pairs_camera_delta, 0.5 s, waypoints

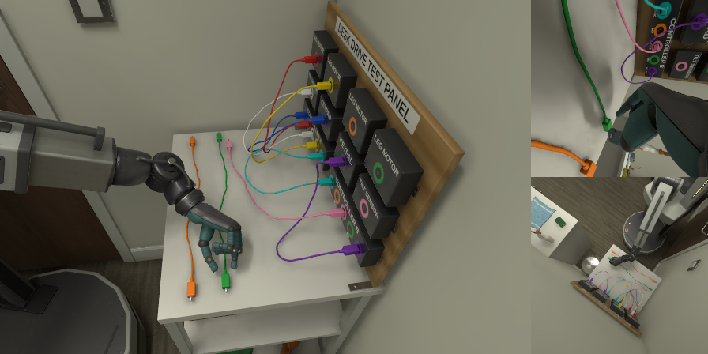R -87 184 668, 7 100 -6, 99 -6 12, 10, tips 15 27 122, 15 67 123, 6 36 87, -8 31 78, -18 32 70. Base. Camera 644, 2 -69 -72

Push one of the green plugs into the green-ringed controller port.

position x=+2 y=+24 z=+2 rotation rx=-0.1 ry=-0.3 rz=-0.4 grip=-1 thumb thumb_x=+0 thumb_y=+0 thumb_z=+0 index index_x=+0 index_y=+0 index_z=+0 middle middle_x=+0 middle_y=+0 middle_z=+0 ring ring_x=+0 ring_y=+0 ring_z=+0 little little_x=+1 little_y=+0 little_z=+0 | base forward=+0 left=+0 turn_left=+0.0
